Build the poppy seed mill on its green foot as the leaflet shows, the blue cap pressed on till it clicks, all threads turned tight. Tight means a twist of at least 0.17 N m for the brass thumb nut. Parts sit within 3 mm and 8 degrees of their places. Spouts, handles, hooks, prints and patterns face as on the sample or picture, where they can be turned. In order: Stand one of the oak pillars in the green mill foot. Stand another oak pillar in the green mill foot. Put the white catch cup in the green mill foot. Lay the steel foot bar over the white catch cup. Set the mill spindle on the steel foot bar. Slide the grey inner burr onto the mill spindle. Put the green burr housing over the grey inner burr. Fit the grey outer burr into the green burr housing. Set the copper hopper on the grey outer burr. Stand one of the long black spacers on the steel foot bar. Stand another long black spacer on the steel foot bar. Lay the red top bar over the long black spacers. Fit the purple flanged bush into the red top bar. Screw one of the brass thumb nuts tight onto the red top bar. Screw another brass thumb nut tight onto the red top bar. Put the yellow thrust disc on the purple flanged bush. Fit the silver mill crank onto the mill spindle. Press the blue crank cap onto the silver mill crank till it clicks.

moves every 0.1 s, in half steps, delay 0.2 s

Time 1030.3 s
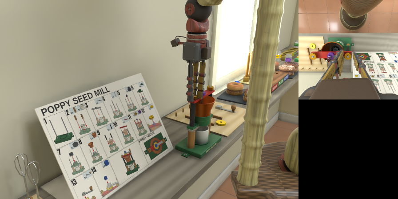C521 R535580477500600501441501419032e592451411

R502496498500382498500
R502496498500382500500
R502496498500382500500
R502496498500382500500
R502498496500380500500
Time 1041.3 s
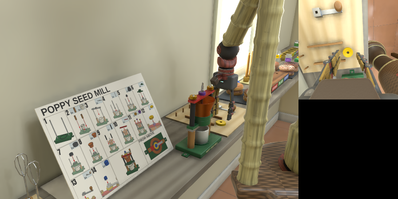C521 R576623530500600502573501432058e590474462

R502532500498500502478
R502520498
R502508498
hold
hold
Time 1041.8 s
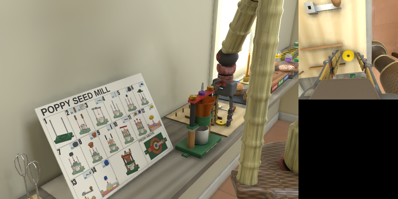C521 R576630531499600500573501432058e590478466

hold
R502498498
hold
hold
hold
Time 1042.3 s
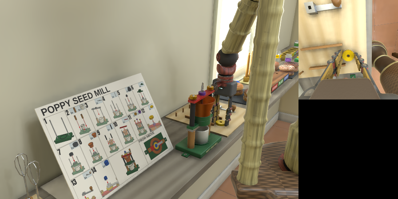C521 R576630531499600500573501432042e589479466

R502488498500500500492
R502474498
R502450498
R502432498
R500420498
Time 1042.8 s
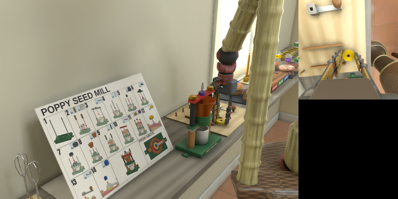C521 R576626531499600500573501432041e590476464

R500416498
R500414496500500500504
R498412494
R491402485
R482394473
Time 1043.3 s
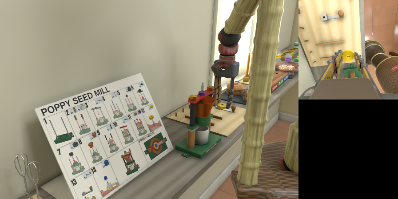C521 R575605530499600501573501432041e592466452

R472392458
R465398448
R461416446
R459434445
R461446446
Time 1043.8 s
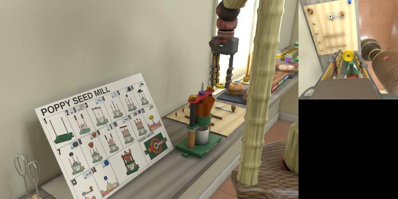C521 R567579519500600502573501432041e593455434

R461450444
R461452442
R461452442
R459450443498500502500
R459452443
